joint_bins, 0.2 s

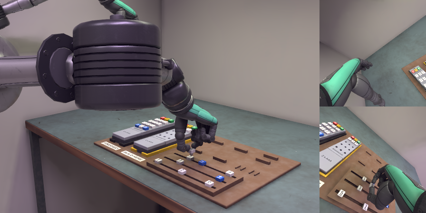R joints 123 71 -120 114 61 -53 57, 550 -287 53, 0 1 -100, 100 -3 0, 2, tips 18 33 107, 19 57 109, 7 44 68, -10 40 61, -21 41 54. L joints 116 24 -80 61 71 -80 37, 700 125 281, 0 0 -100, -100 0 0, 96, tips 15 12 123, 21 -106 124, 4 -106 125, -13 -107 122, -28 -104 102. Torso joints 179. Base. Camera -55 -800 378, 67 69 -26, 71 -70 -1

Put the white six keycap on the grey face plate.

125 96 128 108 133 131 142 0 128 128 128 128 128 128 128 128 126 128 129 128 128 128 126 127 129 128 129 128 128 129 255 128 128 128 128 128 128 128 128 128 128 128 128 128 128 128 129 128 128 128
